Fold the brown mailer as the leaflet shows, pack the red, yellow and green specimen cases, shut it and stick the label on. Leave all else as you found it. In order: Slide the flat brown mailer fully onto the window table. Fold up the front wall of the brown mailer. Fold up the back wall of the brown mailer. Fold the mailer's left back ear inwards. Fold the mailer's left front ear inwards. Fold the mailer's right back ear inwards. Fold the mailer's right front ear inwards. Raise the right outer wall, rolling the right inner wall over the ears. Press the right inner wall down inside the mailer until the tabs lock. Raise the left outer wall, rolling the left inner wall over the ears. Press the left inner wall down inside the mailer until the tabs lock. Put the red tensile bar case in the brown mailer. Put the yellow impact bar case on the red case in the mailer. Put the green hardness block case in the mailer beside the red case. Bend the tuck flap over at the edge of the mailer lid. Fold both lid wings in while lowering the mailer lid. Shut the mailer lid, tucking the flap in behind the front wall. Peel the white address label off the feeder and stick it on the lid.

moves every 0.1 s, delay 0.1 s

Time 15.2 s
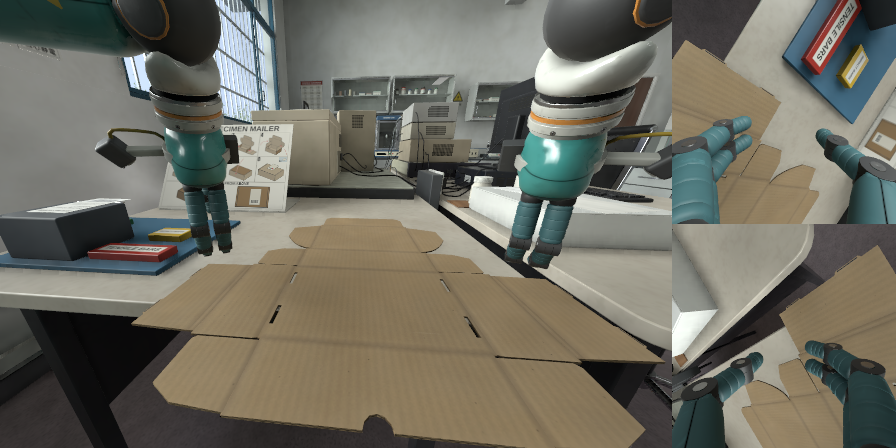C518 R562526321527589537449546427046t500468646i512531646m488531647e609438282 L454525330478589540458455579070t500544646i512457647m488457647e394464302 E507518

B461494509
B475496506
hold
L500502503
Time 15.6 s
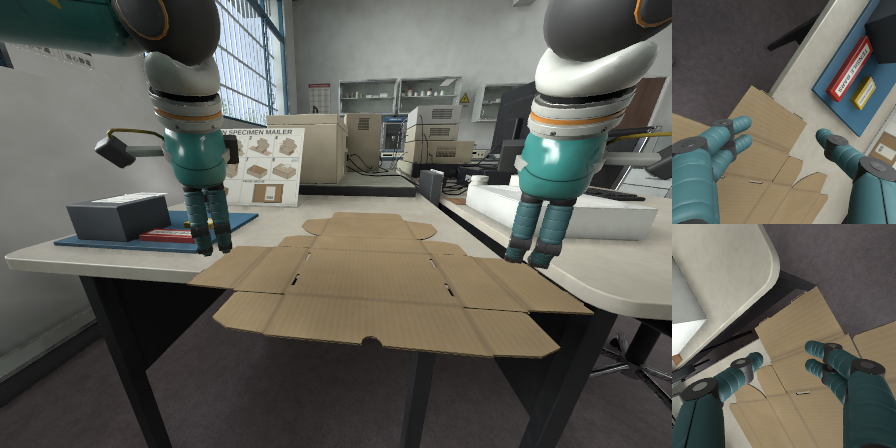C518 R562525321527589537449546428046t500468646i512531646m488531647e609438280 L454524330478589540458454578070t500544646i512457647m488457647e393464300 E507518

hold
hold
hold
hold
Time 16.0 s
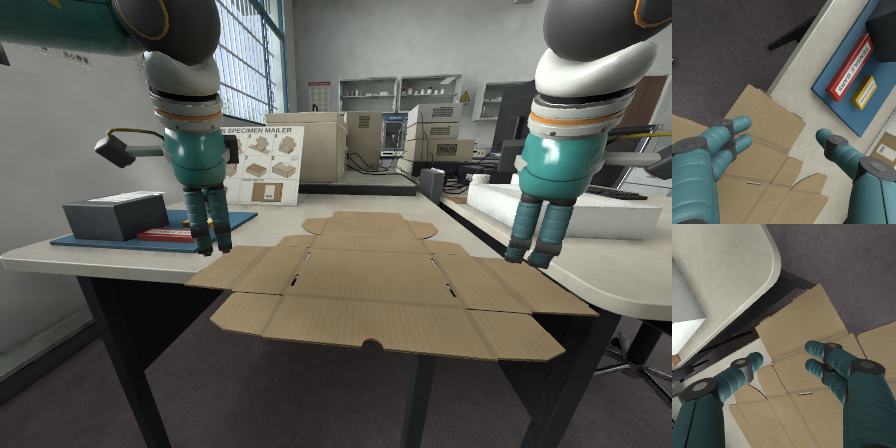C518 R562526321527589537449546427046t500468646i512531646m488531647e609438279 L454525330478589540458455578070t500544646i512457647m488457647e393464299 E507518

hold
hold
hold
R489500517496494502500t500505500i500495500m500494499 L519501488498508500500
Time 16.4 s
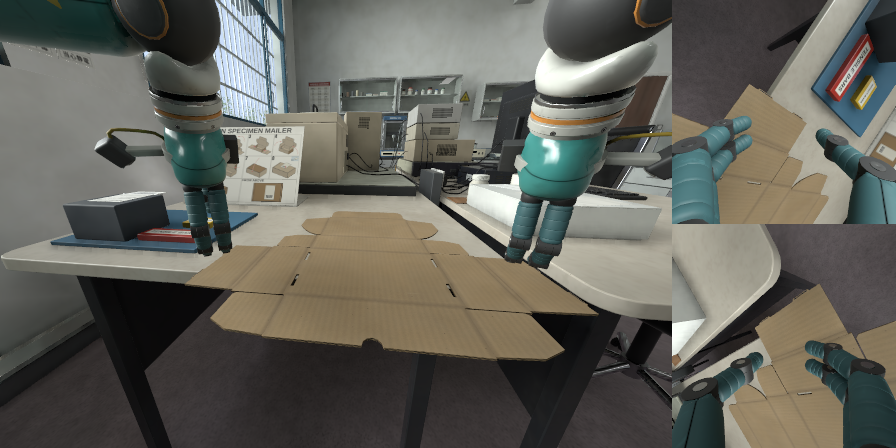C518 R562526321527589537449546427046t500468646i512531646m488531647e609438279 L454525330478589540458455579070t500544646i512457647m488457647e393464299 E507518

R479501534491488503500i500490500 L538502476496515499500
R476502540489485504500t500505500i500494500m500494500 L544502472496518499500
R475502540489485505500t500505500i500495500m500495500 L543502472496518499500e531507517
R475501539490485504500t500505500i500496500m500495500 L544502472496518499500e534505517
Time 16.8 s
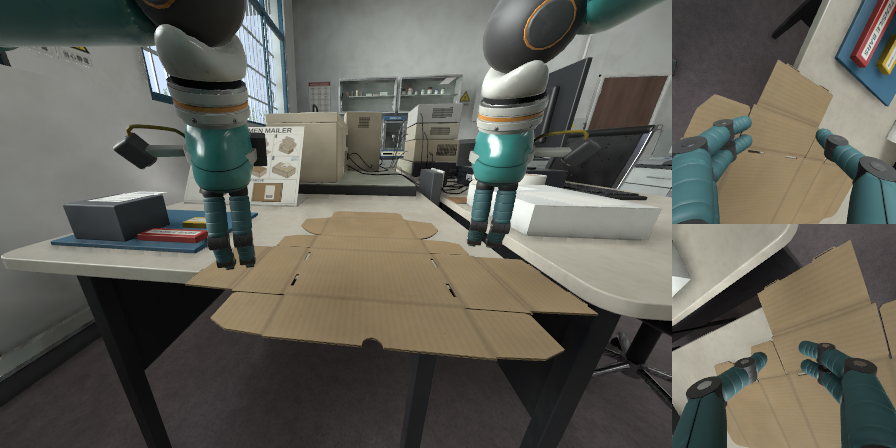C518 R553526335516594529460533414035t500473646i512524647m488526647e604439283 L470525320488591539476459588070t500544646i512457647m488457647e401467304 E507518

R475501539490485504500t500503499i500498499m500498499 L544503473496518499500e537505516
R475501540490485504500t500514495i500489497m500490497 L544503473496518499500
R477503539490486504500t500506498i500496499m500496499 L542504472496517499500
R481514531492488503500t500513496i500490498m500490498 L535513468498513499500
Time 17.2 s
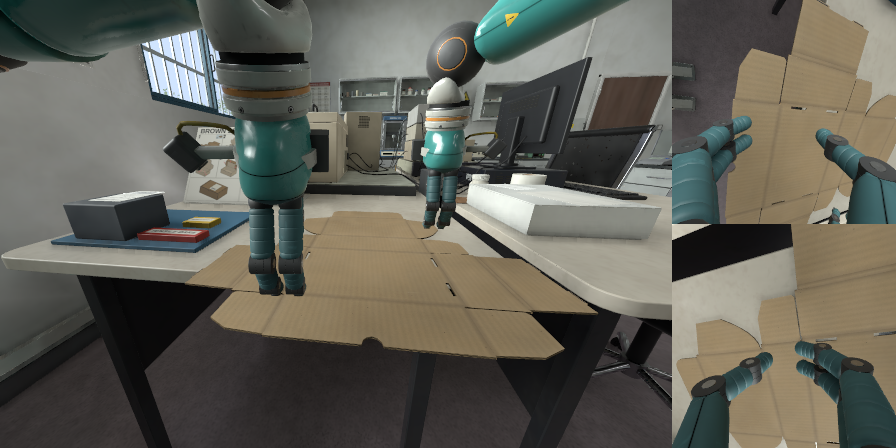C518 R541527352505599515479516403019t500482643i512518645m488519645e592445293 L490526308499593536500464593070t500544646i512457647m488457647e417469311 E507518

R487524522495492502500t500494503i500504502m500503502 L525520468501508499500
R494518512498496501500 L513514480502504499500
R499506504 L504505493
hold
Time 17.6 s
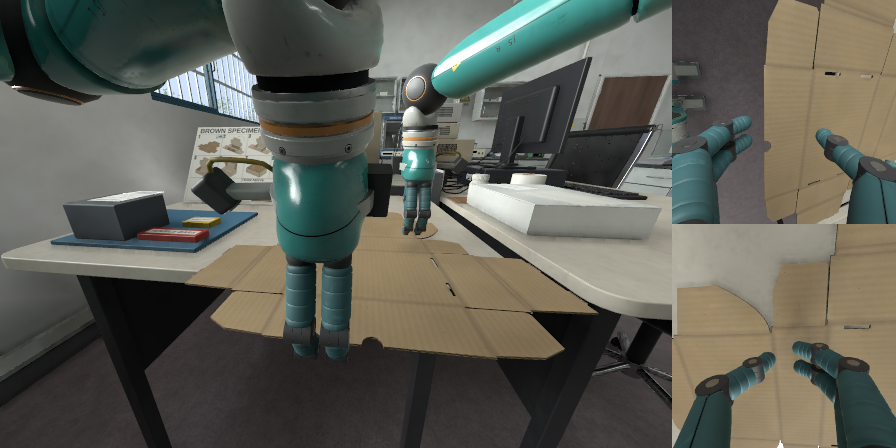C518 R536534360501600508489508401021t500481645i512518646m488519646e580455299 L499532298504593536510464593070t500544646i512457647m488457647e432476314 E507518

hold
hold
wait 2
R500499501
hold
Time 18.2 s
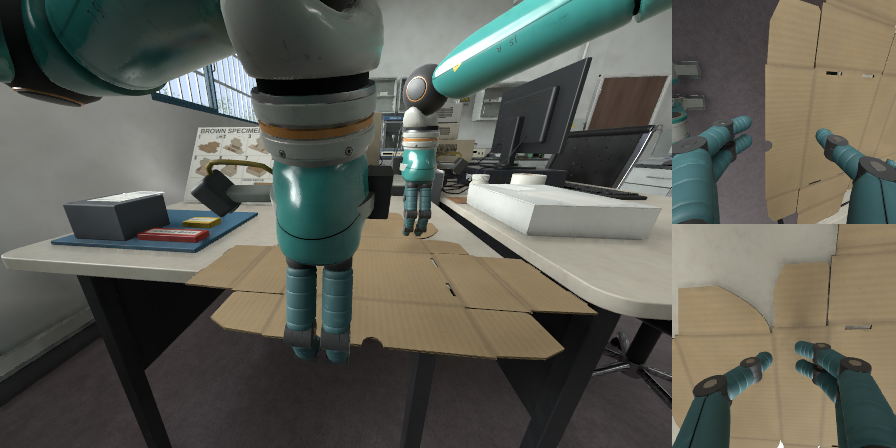C518 R536534360501600508489508401025t500479646i512520647m488520647e581455299 L499532298504593536510464593070t500544646i512457647m488457647e432476314 E507518

hold
hold
R500507500 L499512502506500500500
R499514500 L498524503512500499500e509512499
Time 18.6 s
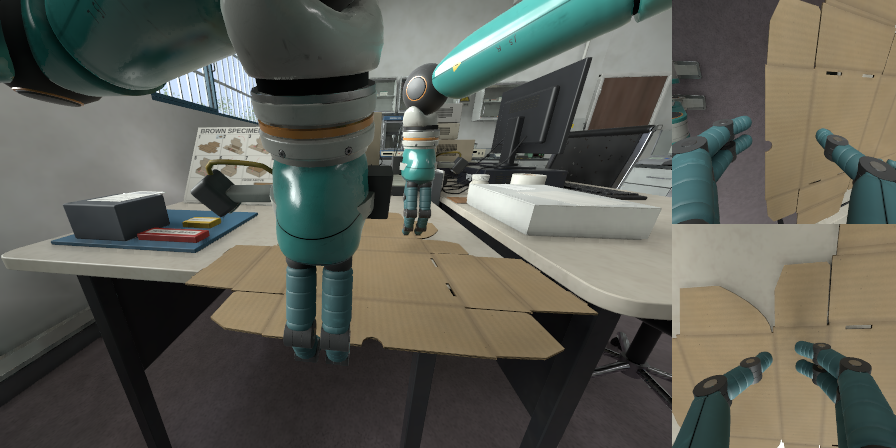C518 R536534360501600508489509401025t500479646i512520647m488520647e581455299 L499533298504593537510463592070t500544646i512457647m488457647e432476314 E507518

R499517500 L500527505514501498500e513506500
R500514500 L502525509513501498500e513504500
R500509499 L504516516508500499500e506501500
Ri500501500 L505503521
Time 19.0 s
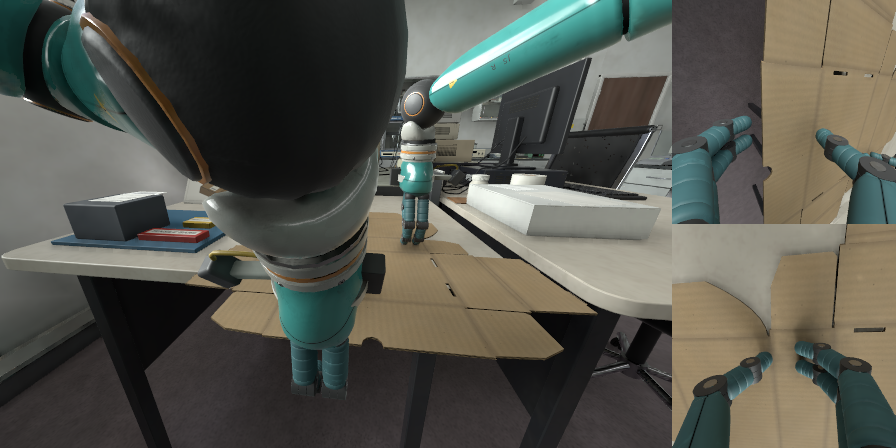C518 R536539360501600508489509401024t500479646i512520646m488520646e580458299 L499543301506585553510447584070t500544646i512457647m488457647e437480314 E507518

R500507500500500500500 L502483517497500501500
Ri500503501 L498467507492500501500
Rm500502502 L498460505490500501500e484467501
Rm500503502 L499459508490500501500e484465500
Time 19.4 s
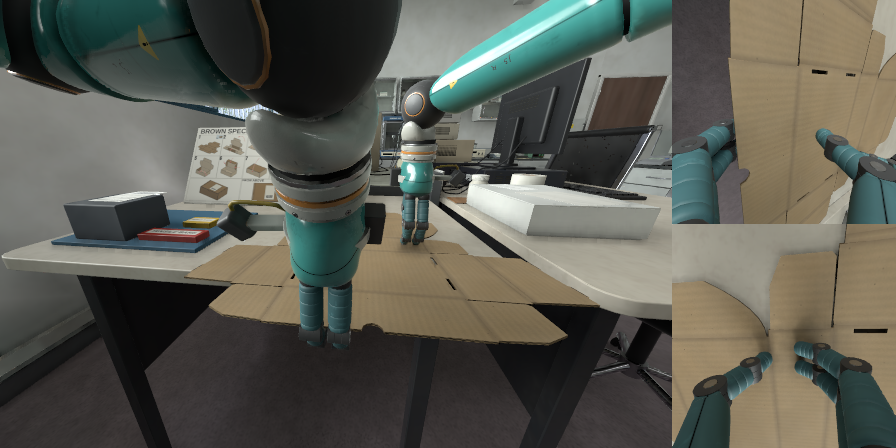C518 R536539360501600508489508401024t500479646i512519646m488519645e580458299 L500537307505586550510449586070t500544646i512457647m488457647e433473315 E507518

Ri500504502 L501460512490500501500
L502462515490500501500
Rm500504502 L503462519490500501500
Ri500504502 L504464522490500501500m500501499
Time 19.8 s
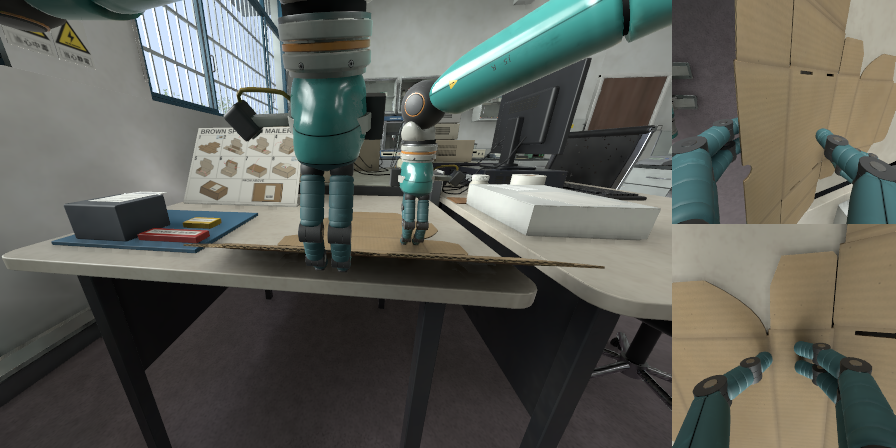C518 R536539360501600508489508401024t500479646i512519646m488519646e580458299 L500518312504594535511465593070t500544646i512457647m488457647e427460314 E507518

Ri500505502m500504503 L504466526491500501500
L504469529491500501500i500501500
Rm500505503 L504472531491500501500
Ri500505502 L504475533491500501500
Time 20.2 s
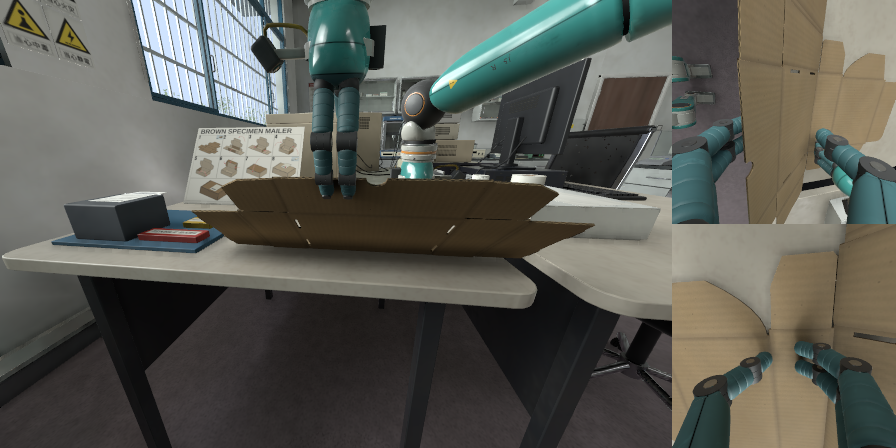C518 R536539360501600508489508401024t500479646i512519646m488519646e580458299 L501503323502598521511479597070t500544646i512457647m488457646e426453313 E507518

Ri500505502 L504478536491500501500m500501500
L504482535491500501500
Ri500505502m500506503 L503489522
L501498505
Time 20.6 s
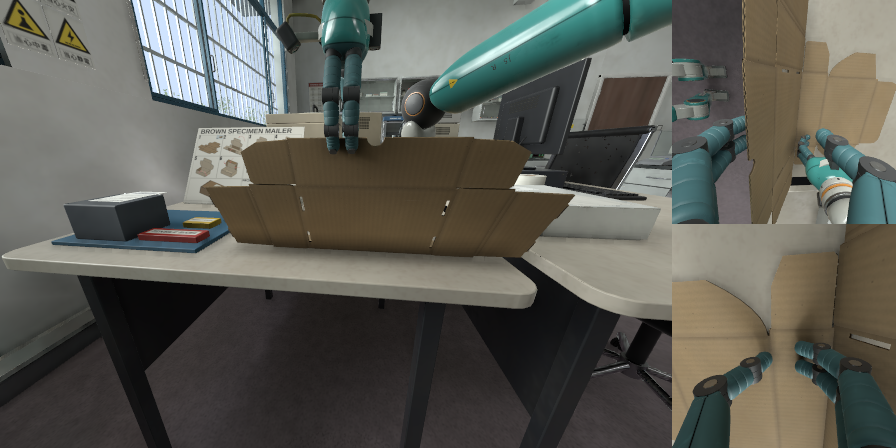C518 R536539360501600508489508401024t500479646i512520646m488520646e580458299 L503495336501600509512491599070t500544646i512457647m488457646e431450313 E507518

Ri500506502 L498508487504499499500e489498498
Rm500506502 L496517473508499499500
L495522468509500499500m500502501
L496525468508500499500i500502500
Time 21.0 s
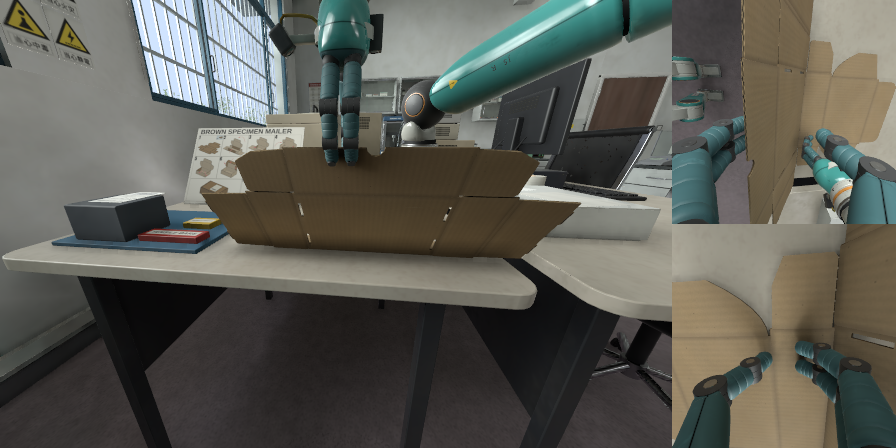C518 R536539360501600509489509401025t500479646i512520647m488520647e580458299 L502499330502599516511484598070t500544646i512457647m488457646e428450313 E507518

L496526471508500499500i500501500
Rm500506502 L496528473509500500500
L497530474509500500500m500501500
R500506498500500501500m500507502 L498532477508500499500
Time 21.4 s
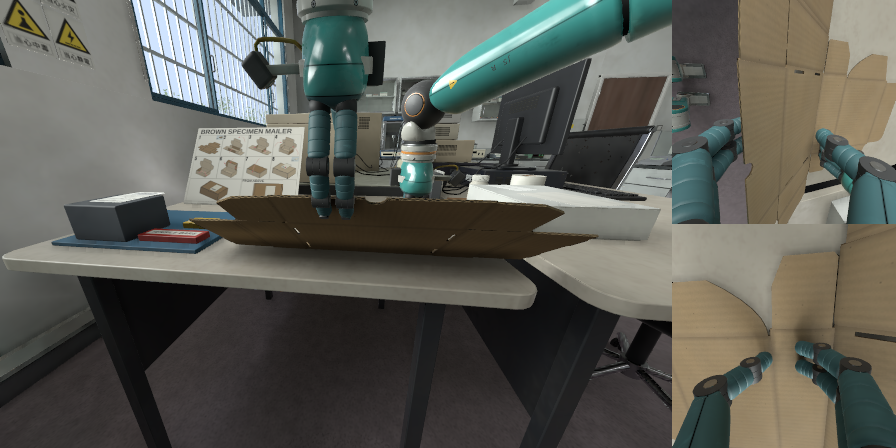C518 R536539360501600509489509401025t500479646i512520647m488520647e580458299 L500511317503596529511470595069t500544646i512457647m488458647e425454313 E507518

R497493494499500505500 L498530483507500499500m500499500
R492480488497500510500 L498527487506500499500
R487480481496501518500i500501500m500500499 L498525489506500500500
R482491473495501525500i500497499m500496499 L499526490506500500500
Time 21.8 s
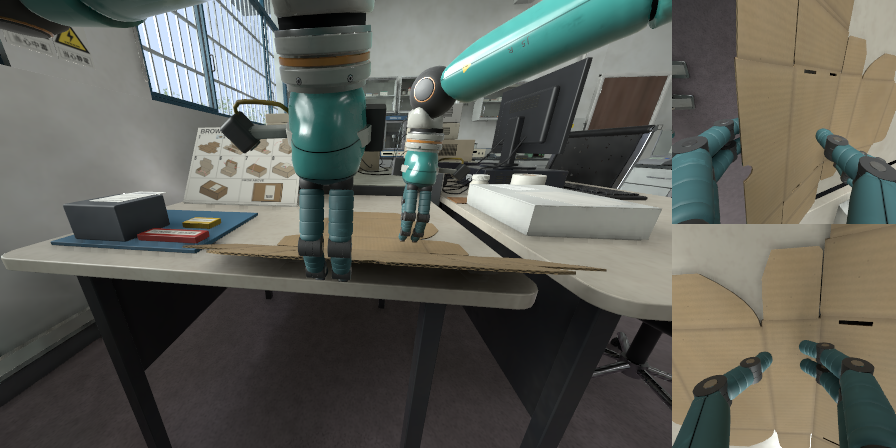C518 R533534356489599506488504401030t500478646i512525648m488526648e584457298 L500523309505592540510460591070t500544646i512457647m488457647e428461314 E507518

R481498470494501528500i500496499m500495499 L499526492506500500500e509517502
R481500472493500528500i500496499m500496499 L499527494506500499500e511517500
R484507477494500523500 L500525496507500499500
R488515484496501517500 L501523497507500499500
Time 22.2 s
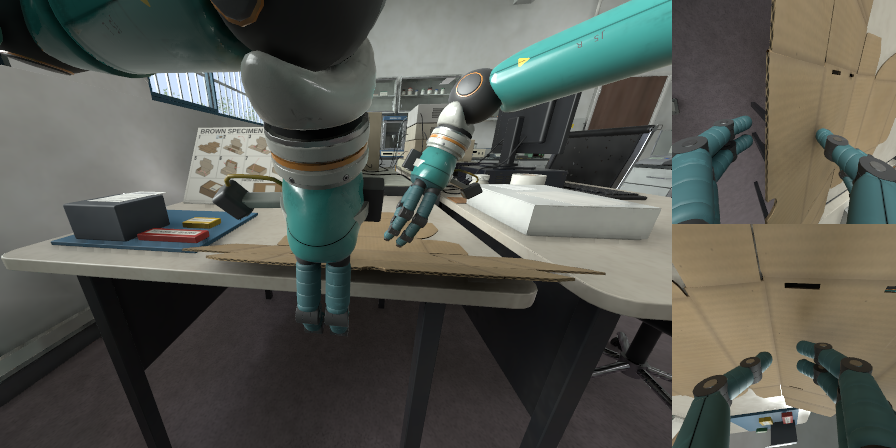C518 R525532345455589498488492401026t500478646i512522647m488522647e599463291 L499533307505588547510452587070t500544646i512457647m488457647e432469315 E507518

R494521491498500509500 L502522498506500499500
R499522497 L502518499505500500500
R500514500 L502500501498500501500
L503481504489500501500
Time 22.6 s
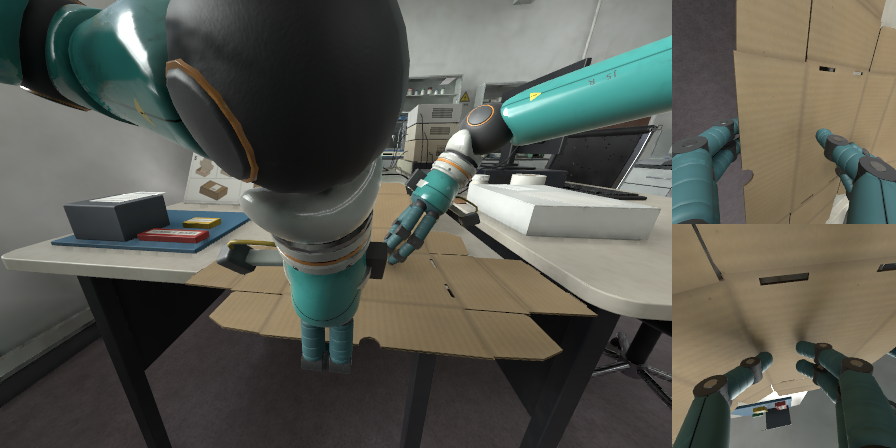C518 R521538341441581495489486402025t500479645i512521646m488521647e603471289 L500542306506583555509444583070t500544646i512457647m488457647e436477314 E507518

L504472509486500501500e486472501
L503472513487500501500e486472500
R501511499 L504475519488500501500i500501500m500502499
L505479525487500501500i500502500e488489498
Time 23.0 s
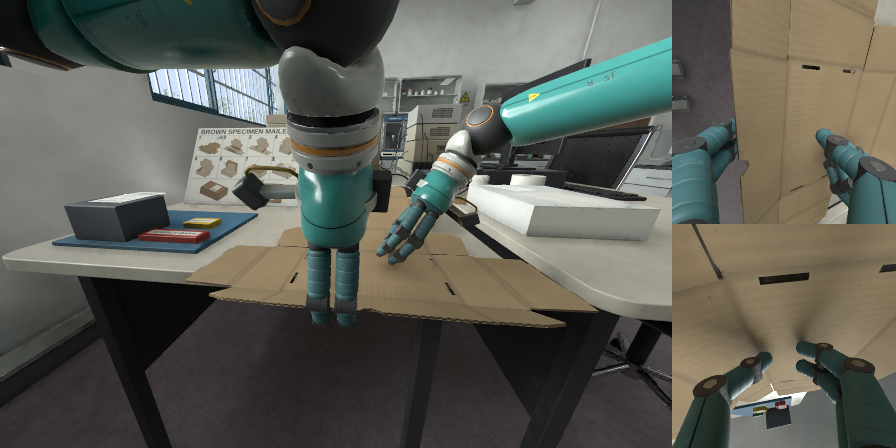C518 R521538341441581495489486402025t500479646i512521646m488521647e603471289 L501532309504592538511461592072t500544646i512455647m488455647e431468315 E507518

L505484530487500501500i500503500e489496499
Ri500499502e500501501 L505491532489500500500i500505500m500505500e495498498
L505496533494499500500i500506500
L505500533i500507500m500507500
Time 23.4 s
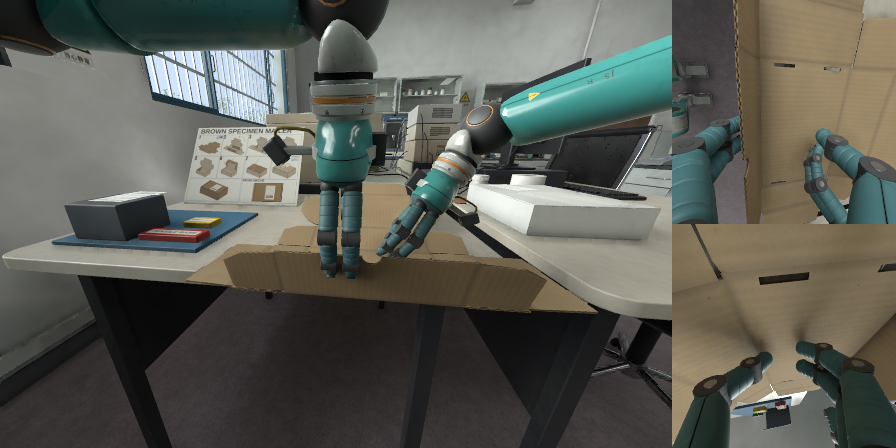C518 R521538341441581495489486402025t500479645i512520646m488521647e603471289 L503527321502598522511478597074t500544646i512453647m488453647e427465314 E507518

Ri500500502 L505508531501500500500i500507500m500508500
L504513528502500499500i500508500
Ri500501502 L502510518m500508500
L500503506m500508500
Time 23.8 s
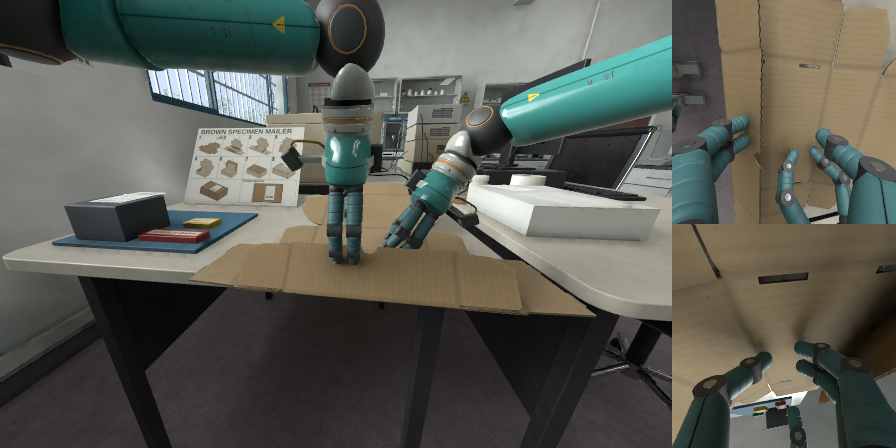C518 R521538341441581495489487401025t500478646i512519646m488521647e603471289 L504530331503598522511478597072t500544646i512455647m488455647e428467314 E507518

L499495492i500508499m500508499
Ri500502502 L498490481499500501500m500508499
L497491475
L496496474499500500500i500502500m500503500
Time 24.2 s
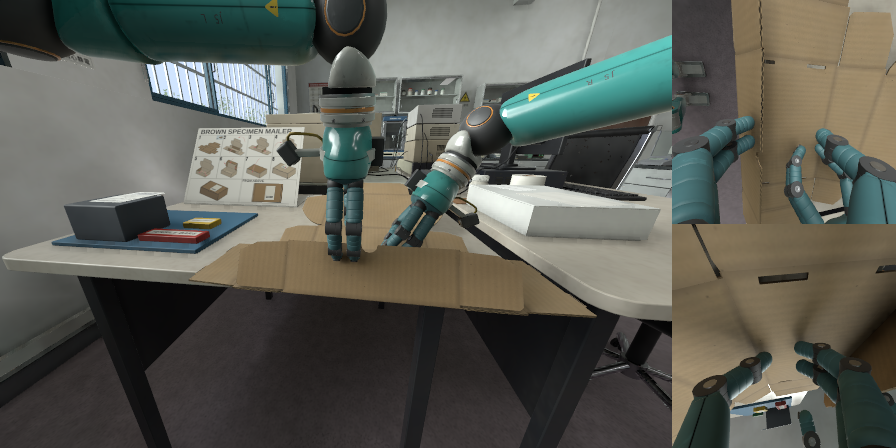C518 R521538341441581495489486402025t500478646i512519646m488521647e603471289 L504527326503598521511479597066t500544646i512461646m488461646e428466314 E507518

Ri500503502 L496502481493499501500
L497506491487499502500i500497501m500500501
L499508496484500502500i500496501m500499501
L499511497484501502500m500498501
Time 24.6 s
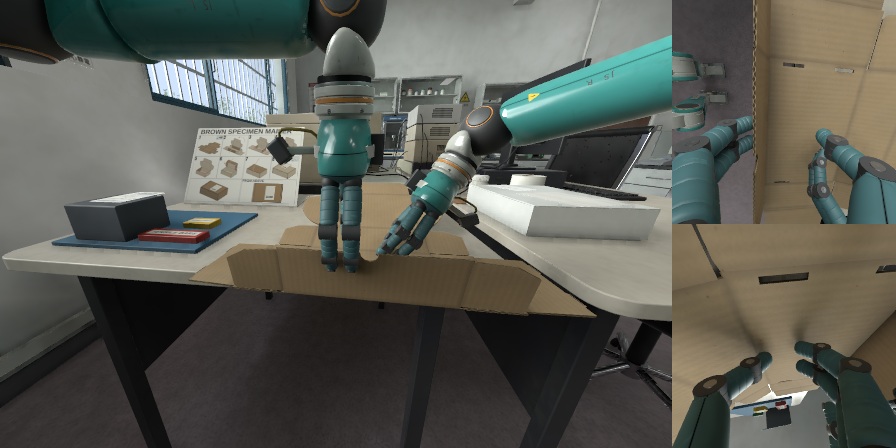C518 R521538341441581495489486402025t500479646i512519646m488521647e603471289 L502528319501600508511491599066t500544646i512461647m488461646e427467314 E507518

Ri500503503 L498518498489500501500i500497500m500498500e502509500
Ri500504503 L499524500m500497500
L500527501499500500500
L500526501
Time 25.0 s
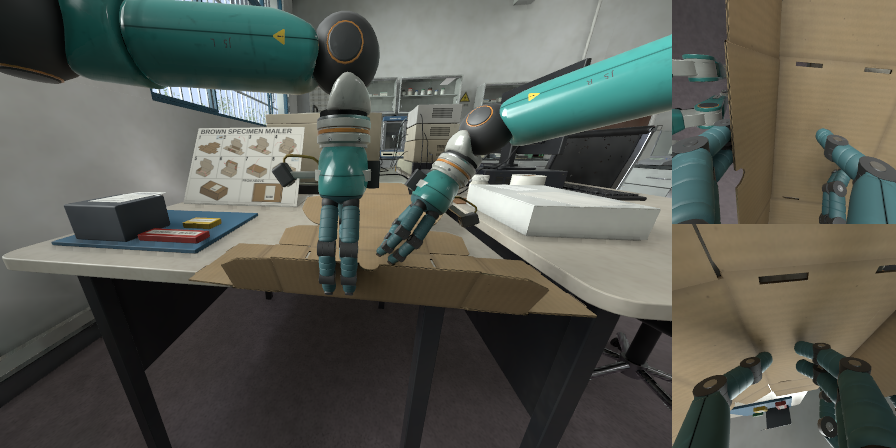C518 R521538341441581495489486402025t500479646i512519646m488521647e603471289 L502536318500600495511505599069t500544646i512457647m488459647e428471314 E507518

L500515501
hold
Ri500505503 L500507500
Ri500506503
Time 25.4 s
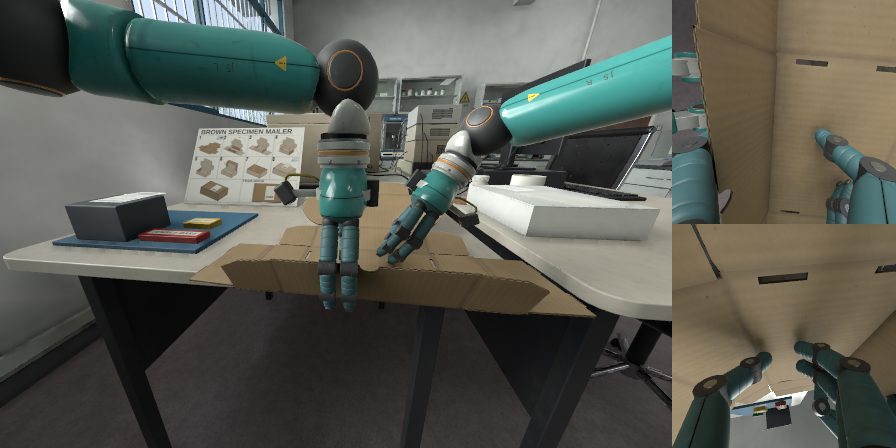C518 R521538341441581495489486402025t500478646i512519646m488521647e603471289 L502540318500600497511503599069t500543645i512457647m488457647e428474314 E507518

R502508498t500496500i500510503m500504500 L500507500t500502501
R512492495500500500500t500486500i500521502m500512500 L500510500
R524476493499501501500t500475499i500533500m500520500 L500512500
R534468495498505505500t500480499i500524498m500519500 Lt500503501
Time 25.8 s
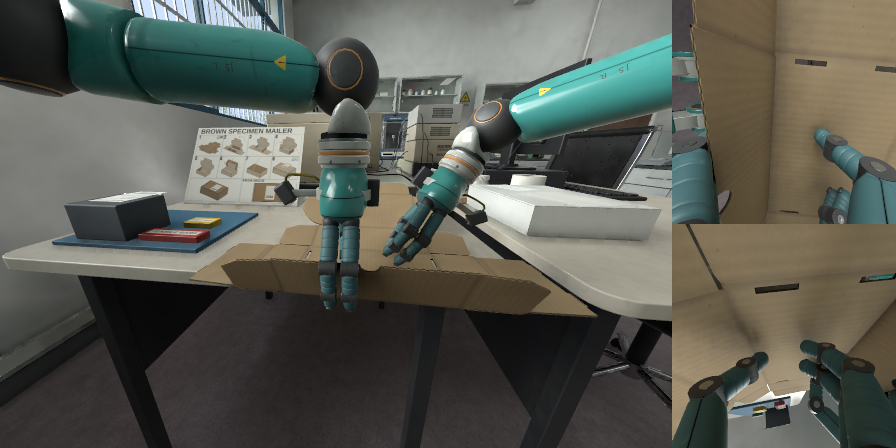C518 R525535339441581495489486402041t500471646i512531649m488527647e605470288 L502540318500600498511502599068t500542645i512457647m488457647e428474314 E507518

R542475497497510509500t500489500i500509498 Lt500504501
R548485498495513512500i500499499 Li500501500
R550489499494514515500i500496500 Lt500504501
R550492501493515516500i500497500 Lt500505501m500501500
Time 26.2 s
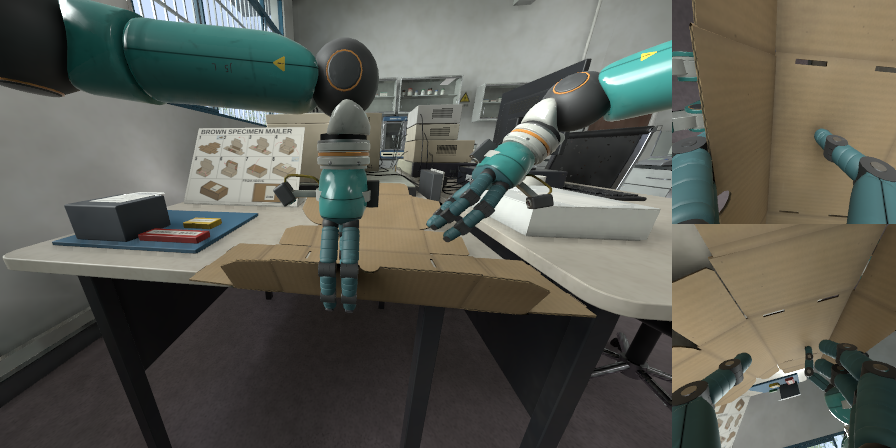C518 R544525338430571501476478405072t500455646i512545647m488542647e619467276 L502540318500600498511502599069t500542645i512456647m488456647e428474314 E507518

R547496504491516517500 L500512500
R537502510487515518500
R527509516484514519500
R518514521482513520500 Lt500505502i500501500
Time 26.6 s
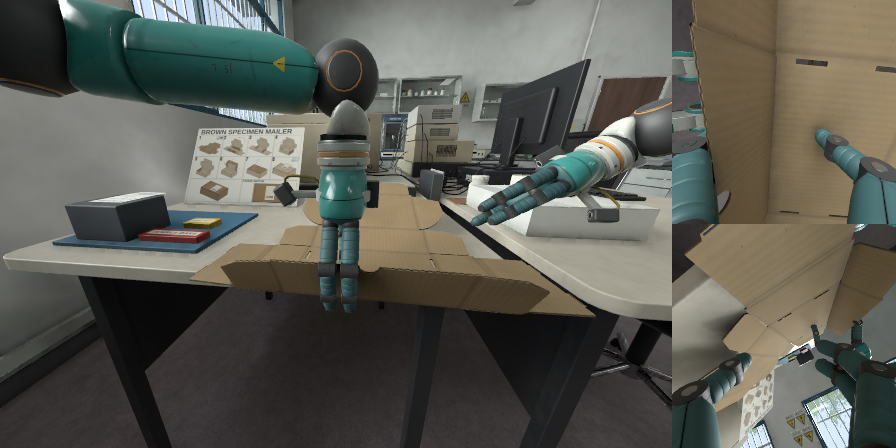C518 R562523341415551509464455418071t500455646i512543647m488543647e627472265 L502540318500600498510502599069t500543645i512457647m488456647e428474314 E507518

R512517523480512519500 Lt500506502
R509518524480511519500 Lm500502500
R507517523482510518500
R504512515488506511500 Lt500507501i500502500
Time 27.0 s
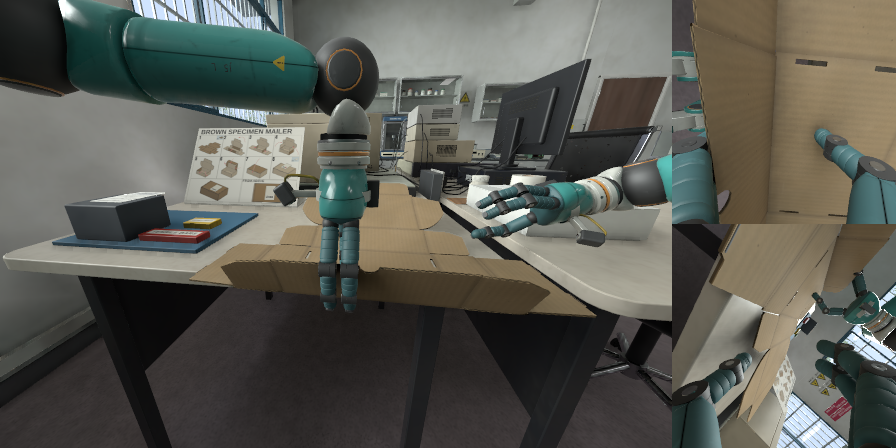C518 R566528350406530513469427439071t500455646i512543647m488543647e619485272 L502540318500600499510501599069t500543646i512457647m488456647e428474314 E507518

R502505506
hold
Lt500508501i500501500
hold
